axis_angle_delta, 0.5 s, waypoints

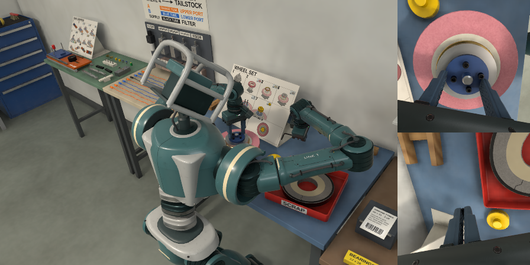R 504 -150 157, 40 12 -91, -89 -18 -42, 4. L 384 108 141, -2 0 -100, -94 34 2, 55. Base. Camera -504 -693 1007, 53 63 -57, 70 -70 -13

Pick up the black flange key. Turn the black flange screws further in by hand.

right position: -2.0 0.5 1.6; rotation: 0.18 -0.19 0.97 21.9; gripper: 0.0
left position: 0.3 1.5 0.0; rotation: -0.05 -0.93 0.35 0.9; gripper: 5.4
base: 0.0 0.0 0.0
